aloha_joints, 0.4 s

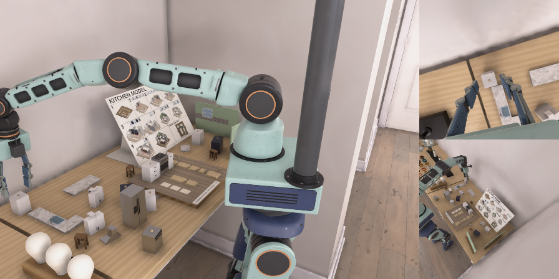R joints 1 76 20 35 -25 63 -144, 761 43 96, 13 -5 -99, -39 -92 -1, 60. Torso joints 453. Base. Camera 42 830 662, 13 -90 -41, -99 -15 1
[0.019, 1.335, 0.343, 0.615, -0.436, 1.107, -2.522, 0.44, 0.453, 0.000, 0.000, 0.000]

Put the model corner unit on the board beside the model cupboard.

[0.020, 1.342, 0.343, 0.622, -0.439, 1.091, -2.531, 0.44, 0.453, 0.000, 0.000, 0.000]
